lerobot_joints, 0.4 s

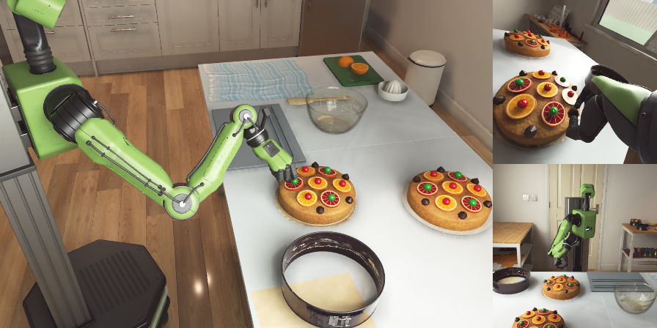R joints 31 38 105 -114 73, 527 -459 99, 22 -2 -97, 12 -99 5, 9, tips 17 28 107, 18 61 108, 6 44 67, -10 41 59. Torso joints 537. Base. Camera -135 -1207 907, 46 65 -61, 82 -58 0
{"j1.pos": 31.0, "j2.pos": 38.4, "j3.pos": 104.6, "j4.pos": -114.5, "j5.pos": 73.0, "grip.pos": 10, "thumb_x.pos": 17.1, "thumb_y.pos": 28.2, "thumb_z.pos": 106.8, "index_x.pos": 18.4, "index_y.pos": 60.6, "index_z.pos": 108.2, "middle_x.pos": 6.2, "middle_y.pos": 44.4, "middle_z.pos": 66.7, "ring_x.pos": -9.6, "ring_y.pos": 41.4, "ring_z.pos": 59.2, "t1.pos": 537.5, "forward.pos": 0.0, "left.pos": 0.0, "turn_left.pos": 0.0}

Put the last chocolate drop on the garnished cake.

{"j1.pos": 27.0, "j2.pos": 40.3, "j3.pos": 99.7, "j4.pos": -109.6, "j5.pos": 84.7, "grip.pos": 6, "thumb_x.pos": 16.7, "thumb_y.pos": 29.5, "thumb_z.pos": 105.7, "index_x.pos": 18.1, "index_y.pos": 57.7, "index_z.pos": 106.2, "middle_x.pos": 6.2, "middle_y.pos": 44.4, "middle_z.pos": 66.7, "ring_x.pos": -9.6, "ring_y.pos": 41.5, "ring_z.pos": 59.1, "t1.pos": 537.4, "forward.pos": 0.1, "left.pos": 0.0, "turn_left.pos": 0.0}
